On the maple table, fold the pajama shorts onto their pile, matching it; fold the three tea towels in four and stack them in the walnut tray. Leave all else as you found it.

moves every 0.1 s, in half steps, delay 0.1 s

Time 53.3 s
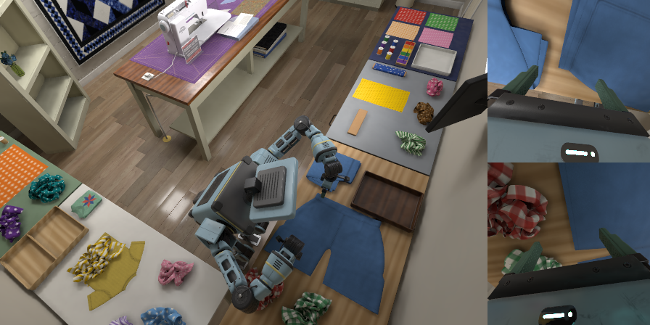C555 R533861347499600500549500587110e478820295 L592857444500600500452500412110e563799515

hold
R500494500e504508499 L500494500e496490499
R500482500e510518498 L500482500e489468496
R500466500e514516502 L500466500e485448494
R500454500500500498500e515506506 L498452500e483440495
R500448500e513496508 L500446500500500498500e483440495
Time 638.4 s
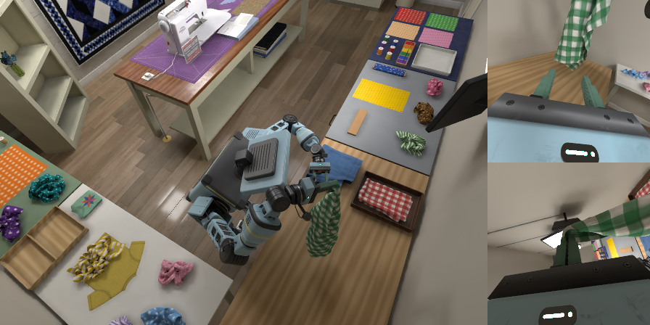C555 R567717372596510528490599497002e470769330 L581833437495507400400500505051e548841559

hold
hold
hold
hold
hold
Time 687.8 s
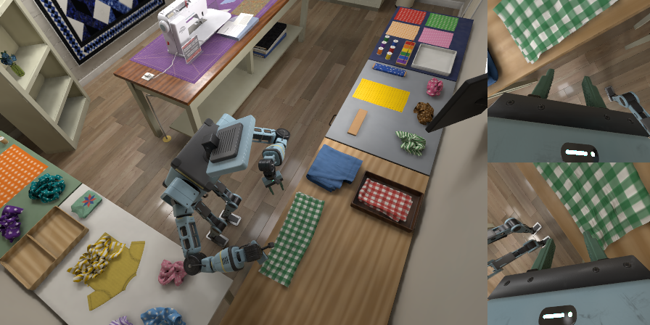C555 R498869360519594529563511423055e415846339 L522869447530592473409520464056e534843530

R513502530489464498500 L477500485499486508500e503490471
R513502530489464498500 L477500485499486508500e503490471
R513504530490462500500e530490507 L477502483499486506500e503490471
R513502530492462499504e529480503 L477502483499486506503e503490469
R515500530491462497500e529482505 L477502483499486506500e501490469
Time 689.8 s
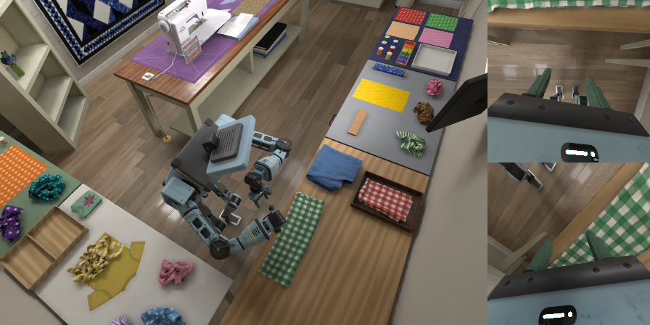C555 R513871393490598516588501547065e448831353 L499871431523596484436503423065e533831500

R512500524500470502500e526486520 L484500486501490504500e495484479
R512504524500472502500 L484502488501492504500e495482479
R512502522502472502500 L486502488498492502500e495484483
R510500523502474502500e519488519 L486500488498492502503e495486483
R509500521502476500500e519486517 L486502490500492502500
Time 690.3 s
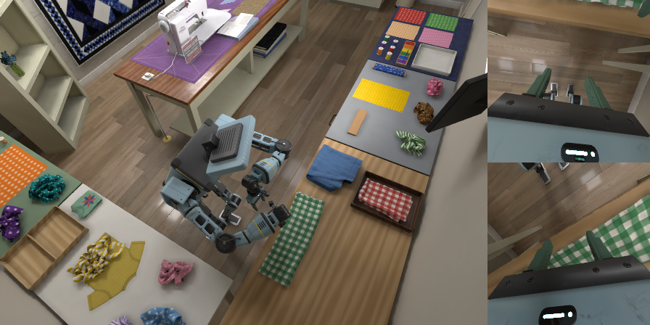C555 R516871399484598514573501569065e455828359 L495871427522597486443501418068e532826494

R509500519502478500500 L486502490500492502500
R509500519502480502500 L488500490498492502500
R509502517500482502503e517486518 L491500491498494502500
R507502517500482502500 L491500493500494502500
R506500513502484502500 L493502493500494500500
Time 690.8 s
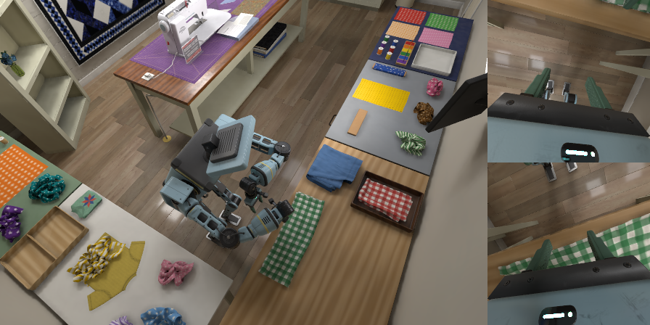C555 R518872404481597512560501580068e458826363 L492872425521597487448500415068e530827491

R506500511502486500500 L493500493500496500500
R506500509502488500500 L493500495500496502500
R504500510502490500500 L495500497
R503500508500494502500 L497502496500498500500
hold
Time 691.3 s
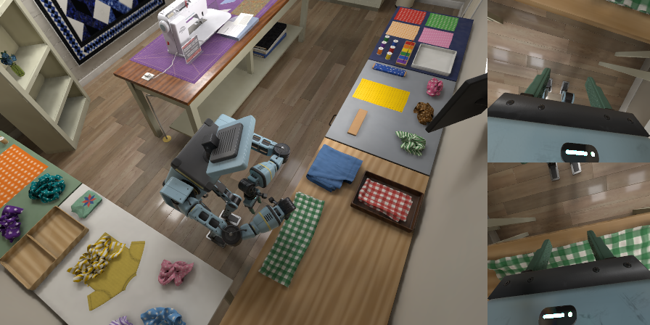C555 R519872407479597512550500587068e461825366 L491872423521597488451500413068e529827488

R500500500500498500500
hold
hold
R500500502 L498500500
hold
R500502502500498500500
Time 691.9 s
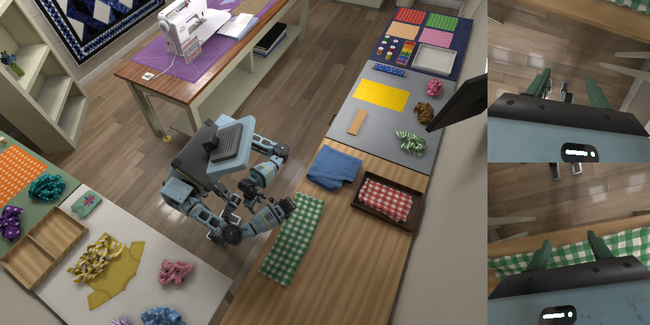C555 R520872407479597512549500587068e462825367 L490872423521597488451500413068e529827488

hold
hold
hold
B504500500
B514499500
B528498500
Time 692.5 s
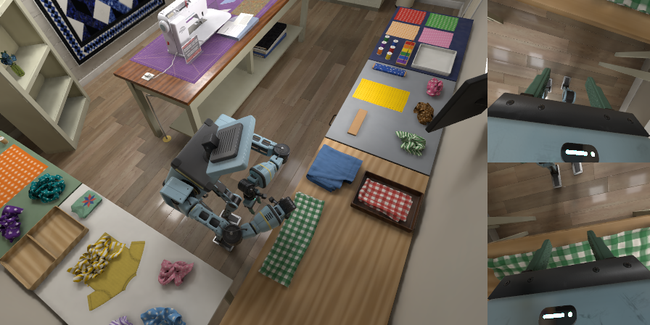C555 R520872407479597511548500588068e462825367 L491872423521597488451500413068e529827488

B542497500
R507504495 B552497499
B558497499
B559497499
B556496500
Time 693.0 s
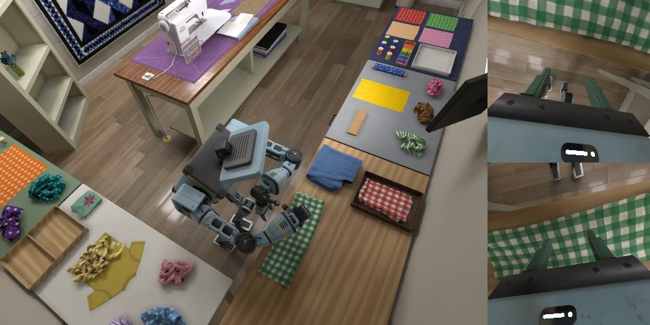C555 R539872394479597511548500588068e481825354 L510872411521597488451500413068e548827475

B549497500
B538498500
B524499500
hold
hold
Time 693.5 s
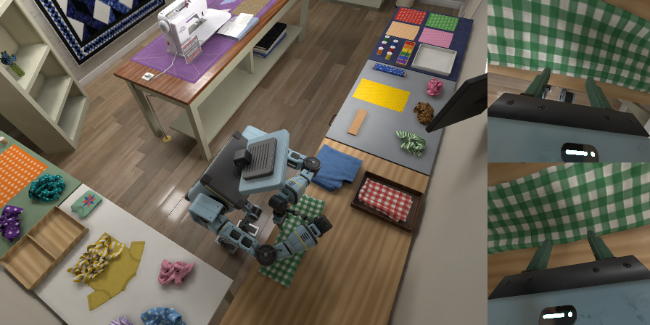C555 R560872381478597512548500588068e502825341 L531872397521597488451500413068e569827462

hold
hold
hold
hold
hold
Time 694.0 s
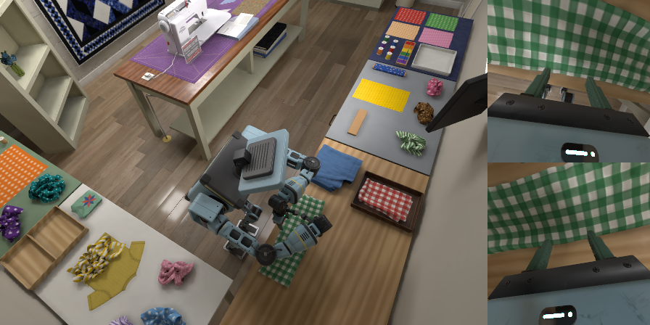C555 R559872382479597511548500588068e501825342 L530872398521597488451500413068e568827463

hold
R500508500 L502508500
R502518500 L504516497
R502528498 L504528497
R502536498 L504536497
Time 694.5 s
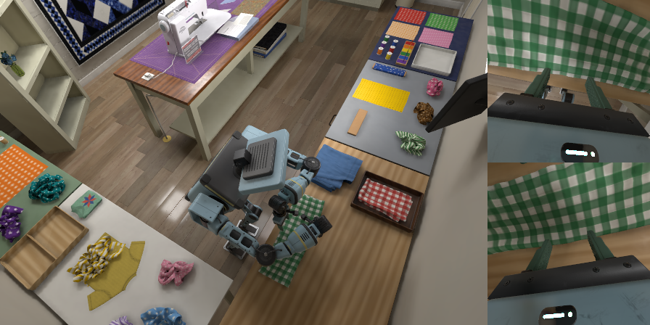C555 R559874382479597511548500588068e501827342 L530874398521597488451500413068e568829463

R502546498 L506542497
R504550497 L507546495
R503546495 L507544495500498500500
R502542498 L506540497
R502532498 L504530497
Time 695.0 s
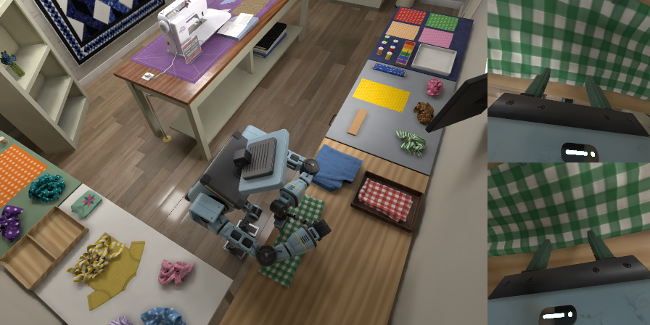C555 R560886381479597511548500588068e501833343 L532886397521597489452500412068e568836464

R502522498 L504520497
hold
R500502500 L500502500
hold
hold
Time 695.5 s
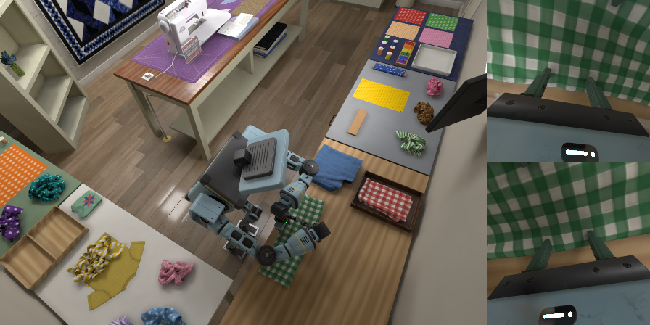C555 R560890380479597511548500588068e501834343 L533889396521597489452500412068e567837464

R500506500 L500506500
R500514500 L500512500
R500516500 L500514500
R500514500502500500497 L500514500e500500500
R500510500502500500496
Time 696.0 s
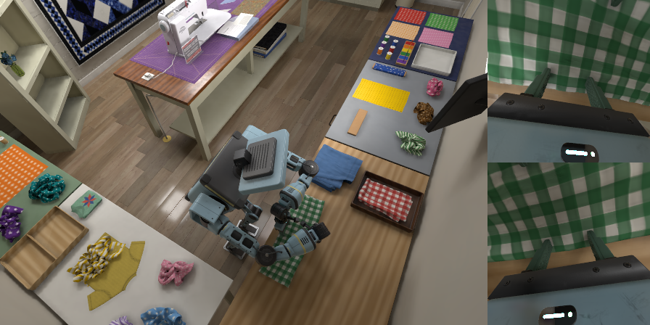C555 R560892380479597511548500588068e501835344 L533891396522597488452500412068e567838464

R500510500500500500490
R500510502500500500503 L500508500
hold
hold
hold
